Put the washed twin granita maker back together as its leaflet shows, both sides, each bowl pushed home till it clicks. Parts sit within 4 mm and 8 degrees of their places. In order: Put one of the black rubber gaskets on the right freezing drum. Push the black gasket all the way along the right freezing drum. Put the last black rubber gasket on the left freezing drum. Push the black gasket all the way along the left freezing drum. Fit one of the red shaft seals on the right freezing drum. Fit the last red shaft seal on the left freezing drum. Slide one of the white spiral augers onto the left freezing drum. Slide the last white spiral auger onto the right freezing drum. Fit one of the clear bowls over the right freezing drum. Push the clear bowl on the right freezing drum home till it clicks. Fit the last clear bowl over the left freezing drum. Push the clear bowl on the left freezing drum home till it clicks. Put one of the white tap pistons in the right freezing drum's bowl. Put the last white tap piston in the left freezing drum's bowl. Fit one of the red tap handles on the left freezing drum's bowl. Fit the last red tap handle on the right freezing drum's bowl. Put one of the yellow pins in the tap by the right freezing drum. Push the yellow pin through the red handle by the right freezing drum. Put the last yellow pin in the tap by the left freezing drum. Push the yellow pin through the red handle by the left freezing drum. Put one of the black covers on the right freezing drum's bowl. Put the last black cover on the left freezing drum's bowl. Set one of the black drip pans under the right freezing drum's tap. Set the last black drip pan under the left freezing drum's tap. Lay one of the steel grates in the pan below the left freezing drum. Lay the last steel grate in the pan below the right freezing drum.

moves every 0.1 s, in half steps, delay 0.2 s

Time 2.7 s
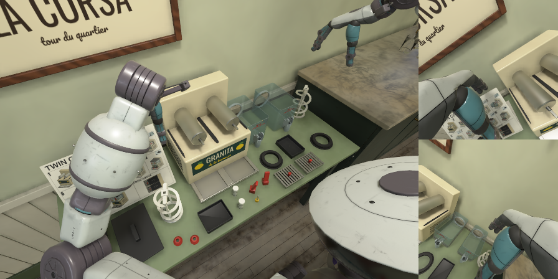C549 R611595436500600499445501584119t521486652i530630654m506630655e713579353 L452617371500600500555500417119t521514652i530370654m506370654e419639278

hold
R500496500 L500496500
R501486498e502490501 L501484498e500482496
R501470498e502476501 L501470498e503468495
R502458497e501462498 L501456498e505460496
R501450498502500501500e500452496 L501450498e506458501
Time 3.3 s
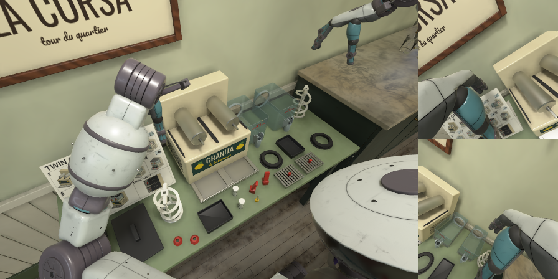C549 R611593436500600499445501584119t521486652i530630654m506630655e713578353 L452616371500600500555500417119t521514652i530370654m506370654e420638278

R500442500e497446494 L500440500502500501500e507452504
R500450500e497450496 L500450500e506458501
R500456500e499454497 L500456500e505460498
R500458500e499454497 L500458500e505458498
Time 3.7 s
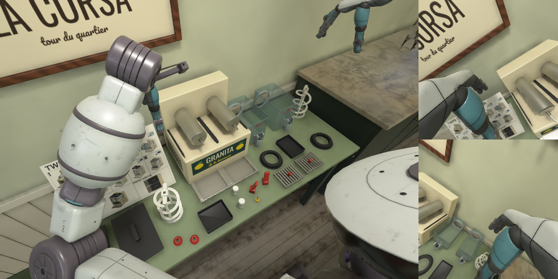C549 R611581436500600500445500584119t521486652i530630654m506630655e713568352 L453603370499600501555501417119t521514652i530370654m506370654e421628278

R500458500e499454497 L500458500e505458498
R500458500e499456497 L500460500e505460498
R500458500e499456497 L500458500e505460498
R500458500e500454496 L500458500e504460500
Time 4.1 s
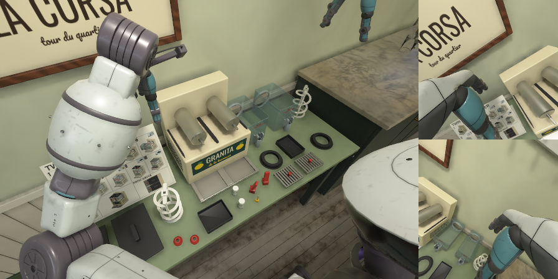C549 R611572436500600500445500584119t521486652i530630654m506630655e713558351 L453594370499600500555501417119t521514652i530370654m506370654e422619277

R500456500e500454496 L500458500e506460501
R500456500e499454497 L500458500e506460501
R500458500e499454497 L499458502e507462499
R499466502e499454497 L499466502e506464497
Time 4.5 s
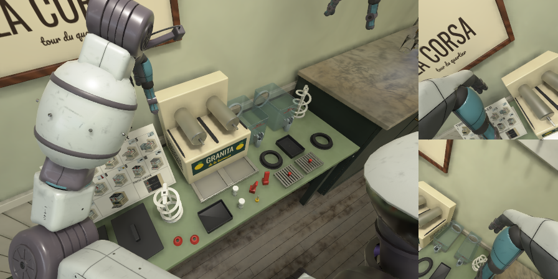C549 R611562436499600500445500584119t521486652i530630654m506630655e713548350 L453585370499600500555501417119t521514652i530370654m506370654e423610277

R498476503e503460499 L499476502e505470491
R498490503498500499500e501478503 L499490502498500499500
R499500502 L499500502
L499506502
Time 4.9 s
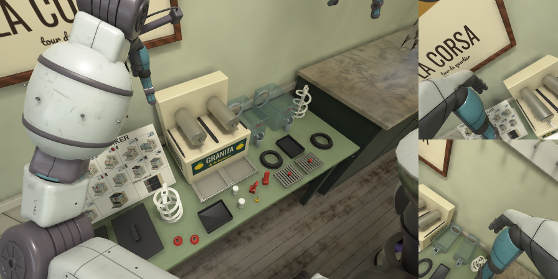C549 R611556436500600500445500584119t521486652i530630654m506630655e713538350 L452579371499600500555501417119t521514652i530370654m506370654e425603277

hold
hold
hold
R505522498501506498500t500503501i500497501m500497500
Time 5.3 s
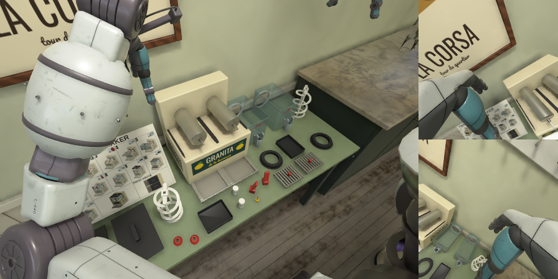C549 R611556437500600499445501584119t521486652i530630654m506630655e713538351 L452579371500600499555500416119t521514652i530370654m506370654e425602276

R510550499501514498500i500498501m500499500
R516576500501520498500t500511503i500493502m500496501
R523592499502524497500t500501500i500498500m500498500
R524602498500524496500t500505501i500498500m500497500
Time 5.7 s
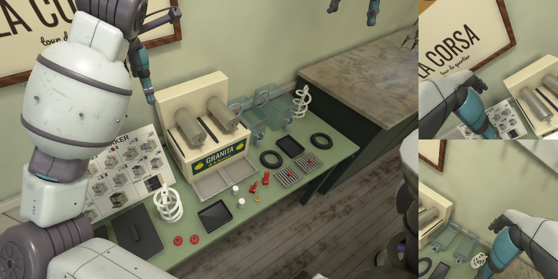C549 R612561436501600499449501586119t521488653i530628654m506629654e714541350 L452579371500600500555500416119t521514652i530370654m506370654e425602276

R524602498500524496500t500496499i500506498m500500499
R524602498501524494500i500506498
R523602499503524495500e516564504
R524604498503522495500e517526486
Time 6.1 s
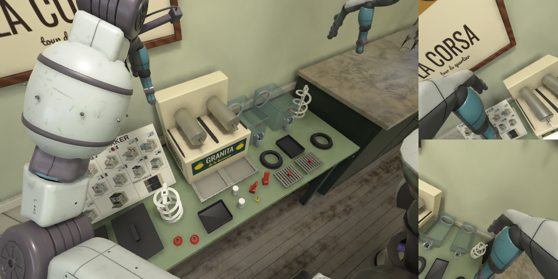C549 R618585436503600499468502595111t521492653i530620656m506626654e720555351 L452579371500600500555500416119t521514652i530370654m506370654e425602276

R525602496505518496500e513490473
R526602494505516496500e512476470
R525602496505516496500e507478479
R524602498504514497500
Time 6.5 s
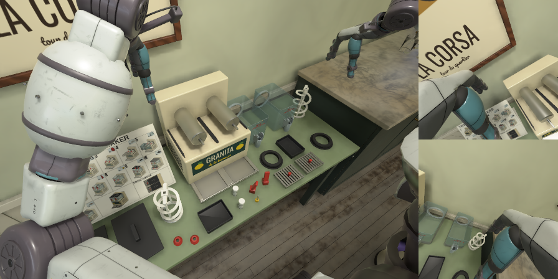C549 R622604435506600501481500598113t521490653i530620656m506627654e723562349 L452579371500600500555500416119t521514652i530370654m506370654e425602276

R524606498504512497500
R526604499505510498500
R526602499504510500500
R524600498502508501500e497498505
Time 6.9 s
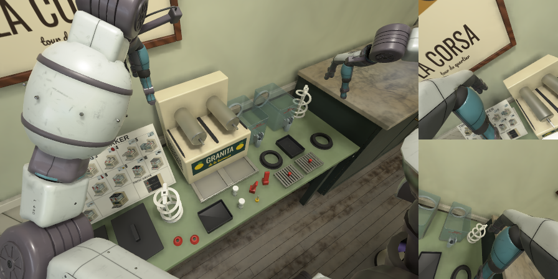C549 R628629435508600503493497600113t521490653i530620656m506627654e724558346 L452579371500600500555500416119t521514652i530370654m506370654e425602276

R524602498502506501500e495500509
R526602499502504501500
R526602499501502503500
R526602499500502504500
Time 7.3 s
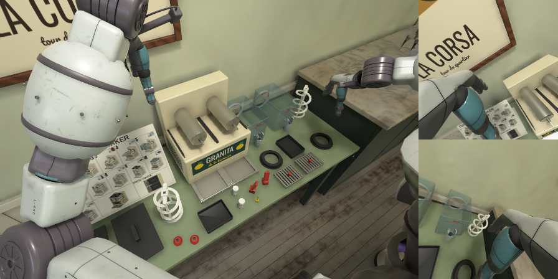C549 R633649434508600504498496600113t521490653i530620656m506627654e723558347 L452579371500600500555500416119t521514652i530370654m506370654e425602276

R526604499500502504500
R526602499497502505500
R526602499495500504500
R526598499497500505500
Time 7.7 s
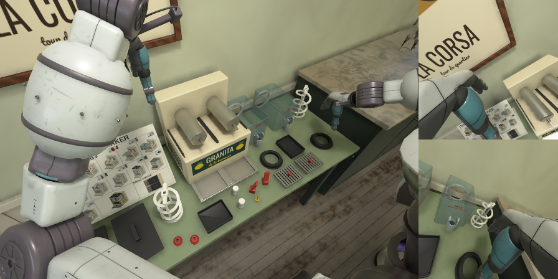C549 R639673434505600504500496600113t521490653i530620656m506627654e723564350 L452579371500600500555500416119t521514652i530370654m506370654e425602276

R523592499496500507500
R519576499
R514554499498498503500
R507528499
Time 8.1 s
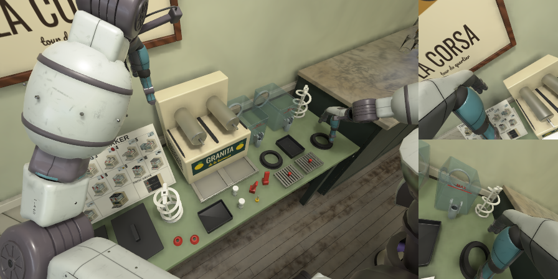C549 R644694433501600500500500600113t521490653i530620656m506627654e723572353 L452579371500600500555500416119t521514652i530370654m506370654e425602276

hold
hold
R500498500
R500502500
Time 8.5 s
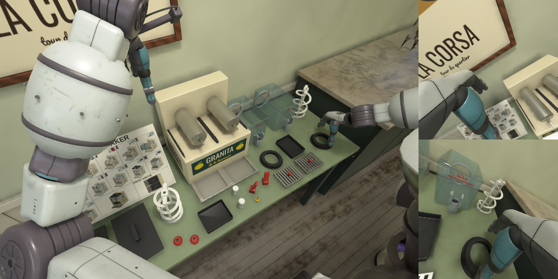C549 R645699433500600499499501600113t521490653i530620656m506627654e722575354 L452579371500600500555500416119t521514652i530370654m506370654e425602276

R501516503
R500532504
R500542504
R499542502
R500534500
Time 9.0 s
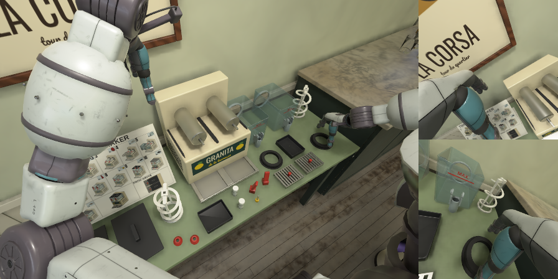C549 R645703434500600499499501600113t521490653i530620656m506627654e722578355 L452579371500600500555500416119t521514652i530370654m506370654e425602276

R502524501
R500512500
R498504499
R500500500
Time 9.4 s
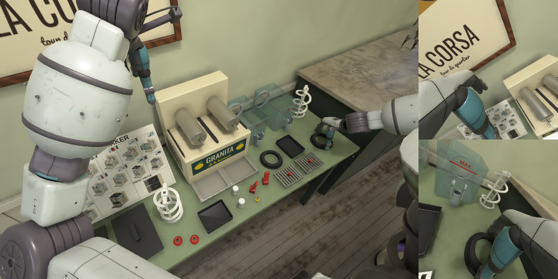C549 R645710434500600499499501600113t521490653i530620656m506627654e721584357 L452579371500600500555500416119t521514652i530370654m506370654e425602276

Rt500502500i500506498m500497500
Rt500506500i500502498m500494500
Rt500509500i500499498m500491500
Rt500510500i500496498m500490500
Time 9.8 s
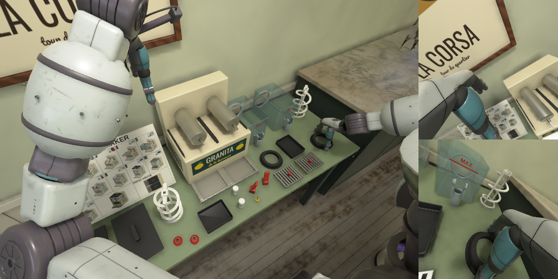C549 R645711434500600499499501600111t521491653i529621656m506625654e721584357 L452579371500600500555500416119t521514652i530370654m506370654e425602276

Rt500498500m500494500
Rt500498500i500503499m500499500
Rt500513501i500498501m500497500
Rt501525501i500491502m500494500
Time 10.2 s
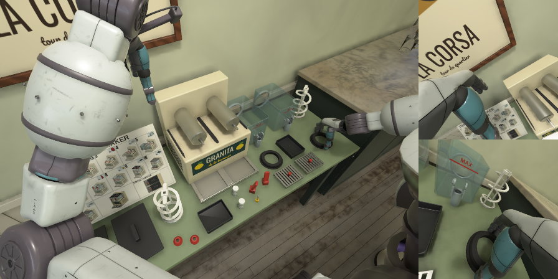C549 R645711434500600500499500600100t521496653i529617654m506616654e721584357 L452579371500600500555500416119t521514652i530370654m506370654e425602276

Rt501530500i500484502m500490500
Rm500488500
Ri500484501m500487500
Rt500527500
R500498500
R500488500
R500476500
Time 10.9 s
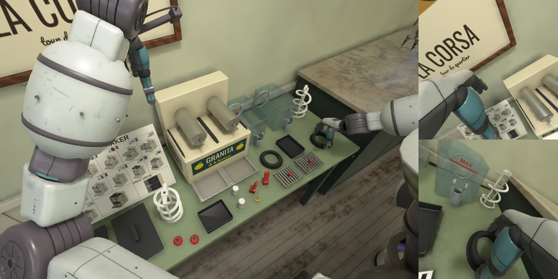C549 R645711434500600500499500600095t522501654i530616655m505616654e721584357 L452579371500600500555500416119t521514652i530370654m506370654e425602276

R500464500
R498460499
R500460500
R500466500
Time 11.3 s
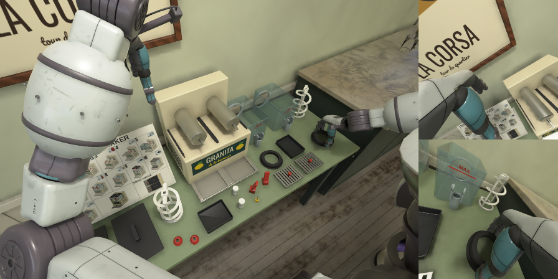C549 R645705434500600500499500600095t521501654i530616655m506616654e722581356 L452579371500600500555500416119t521514652i530370654m506370654e425602276

R500480500
hold
R500500500
hold
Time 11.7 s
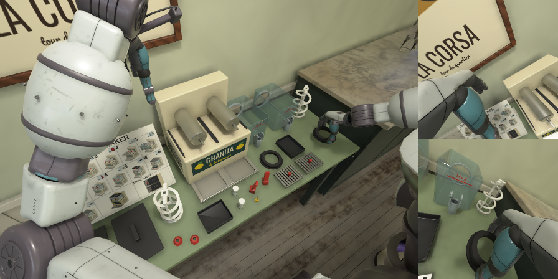C549 R645699434500600500499500600095t521501654i530616655m506616654e722575354 L452579371500600500555500416119t521514652i530370654m506370654e425602276

R498498499
R485492494505496496500
R468488487511490492500
R453482478518482489500
R445478471521478487500
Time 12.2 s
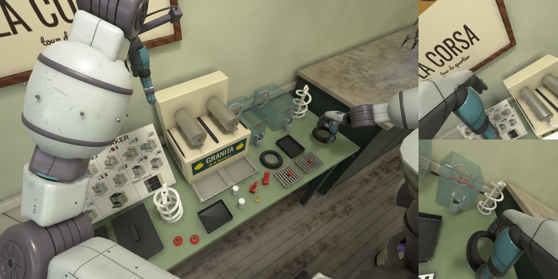C549 R643698433502600502497498600095t521501653i530616655m505616654e722576355 L452579371500600500555500416119t521514652i530370654m506370654e425602276

R439476470524476486500
R435476468524476486500
R435476468524476486500
R437476469524474486500
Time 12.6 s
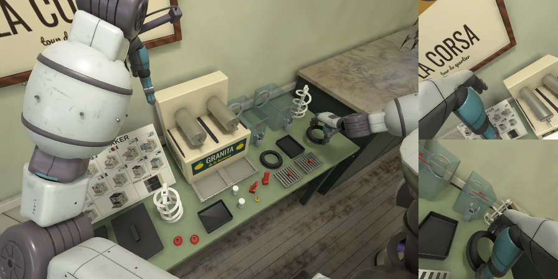C549 R632694428509598519480483596095t521501653i530616655m506616654e722579356 L452579371500600500555500416119t521514652i530370654m506370654e425602276

R437478469526474487500
R437478469526476487500
R437480469524476486500
R437478469525474484500
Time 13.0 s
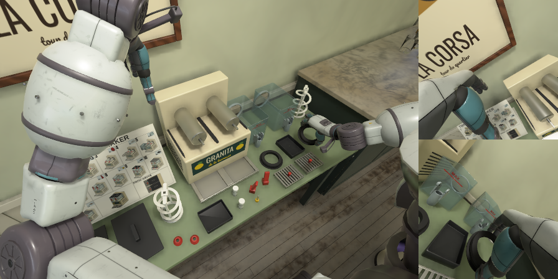C549 R618688422513591539460469586095t521501653i530616655m506616654e721587358 L452579371500600500555500416119t521514652i530370654m506370654e425602276

R437478469525474484500
R439478470524476486500
R439480470524476486500
R439480470524474486500
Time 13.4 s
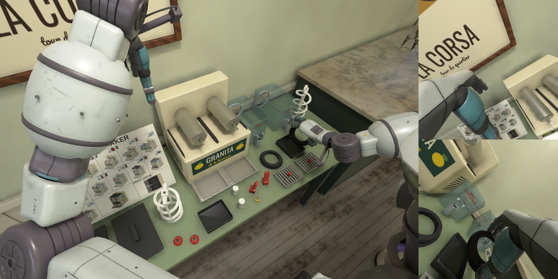C549 R605682416514580558442460570095t521501653i530616655m506616654e719598360 L452579371500600500555500416119t521514652i530370654m506370654e425602276

R439478470524474486500e482546508
R441478471526476487500e483542509
R439478470526474487500
R439480470524474486500
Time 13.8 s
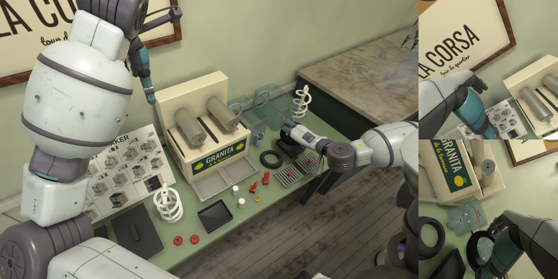C549 R591677411510567573426456550095t521501654i530616655m506616654e716609361 L452579371500600500555500416119t521514652i530370654m506370654e425602276

R441480471524476486500
R441478471524474486500
R442478472524474486500
R442478472524474486500
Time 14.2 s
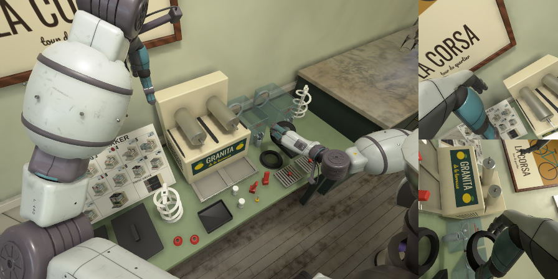C549 R578672405501552586414457527095t521501654i530616655m506616654e711619363 L452579371500600500555500416119t521514652i530370654m506370654e425602276

R441480474524474486500
R441480474524474486500e480524512
R441478474526474487500e479520513
R441478474526474487500i498485501m501489499e479518513
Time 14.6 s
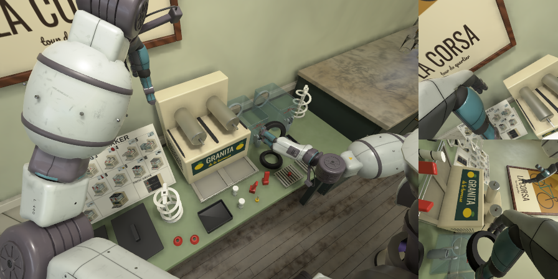C549 R565666399489536593407464503095t521501654i530616655m506616654e708626364 L452579371500600500555500416119t521514652i530370654m506370654e425602276

R443478475524474486500e479514513
R443478475524474486500e478512515
R442478477524474486500
R442478477524474486500
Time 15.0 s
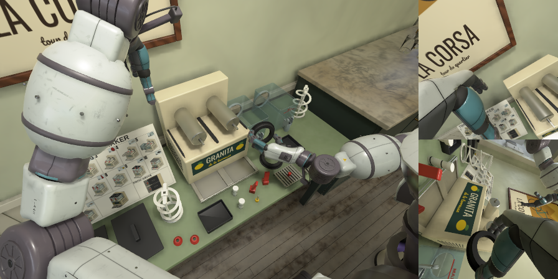C549 R552661394474520595405475479095t521501654i529616655m506616654e703631367 L452579371500600500555500416119t521514652i530370654m506370654e425602276

R442478477522474485500
R441478483521476487500
R438480509519480490500
R439486535514484492500e461498533
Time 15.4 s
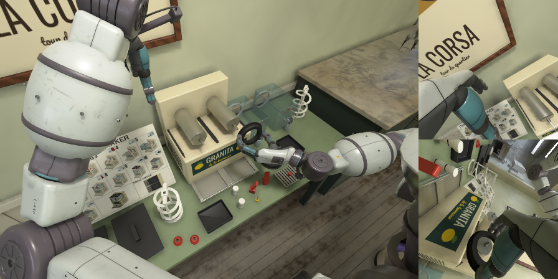C549 R539655388459506591409491459095t521501654i529616655m506616654e697633370 L452579371500600500555500416119t521514652i530370654m506370654e425602276

R453492547507490495500e467492530
R468496544
R484500528
hold
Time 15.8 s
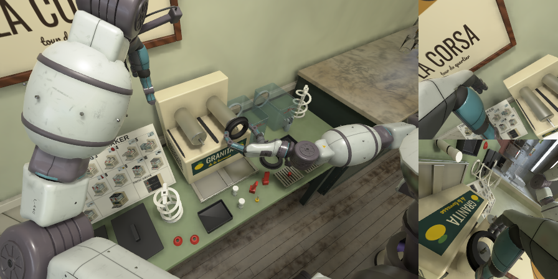C549 R527653395450500587413500450095t521501654i529616655m506616654e689634377 L452579371500600500555500417119t521514652i530370654m506370654e425602276

hold
hold
R499502506
R498502512500498500500
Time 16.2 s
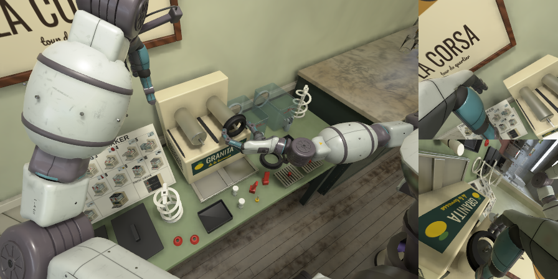C549 R526653397450500587413499450095t521501654i529616655m506616654e688634378 L452579371500600500555500416119t521514652i530370654m506370654e425602276

R497502514
R495500513
R492500514
R489500519
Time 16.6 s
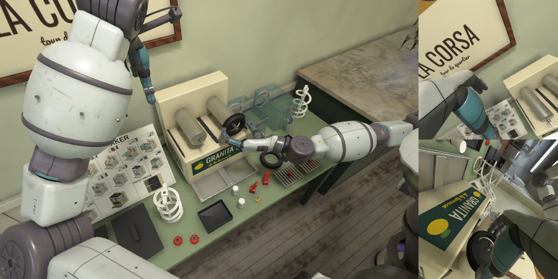C549 R525653399449500586414499449095t521501654i529616655m506616654e688634378 L452579371500600500555500416119t521514652i530370654m506370654e425602276

R485500526
R481498533
R480500535
R482500531t500521500i500489501m501491500
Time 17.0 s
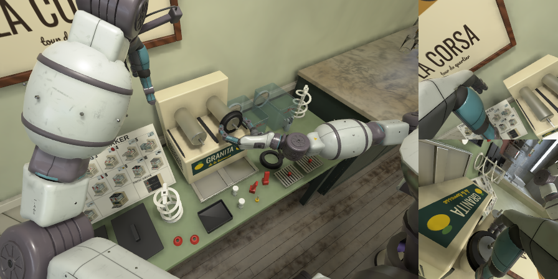C549 R522653404449500586414499449095t521501654i529616655m506616654e686635379 L452579371500600500555500416119t521514652i530370654m506370654e425602276

R489500519t500507500i500496500m500497500
Rt500499500i500501500m500501500
hold
Rm500501500
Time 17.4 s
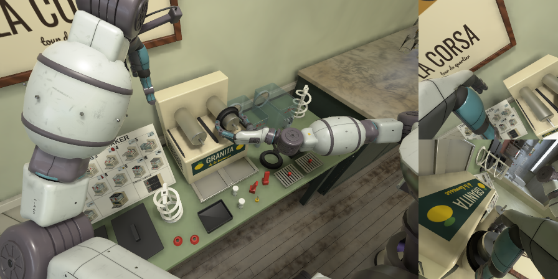C549 R519653409449500586414499449096t521500653i530617655m506616654e682636380 L452579371500600500555500416119t521514652i530370654m506370654e425602276

Rt500500501i500501500m500501500
Rt500498500i499503500m500503500
Rt500497500i499504500m500503500
Ri500502500
Rt500498500m500502500
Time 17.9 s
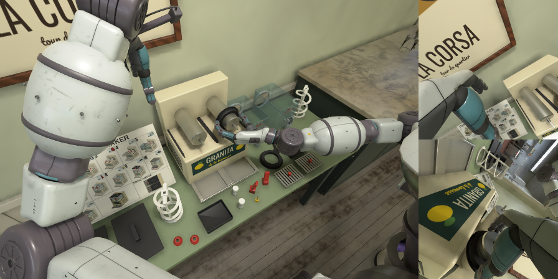C549 R519653409449500586414499449101t522498654i529620655m506619654e682636380 L452579371500600500555500416119t521514652i530370654m506370654e425602276

Rt500499500
Rt500499500i501499500
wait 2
R504498493493500496500t500502500i500499500m500498500
R507496488486500492500t500504500
R509494484479498488500t500500499i500501500
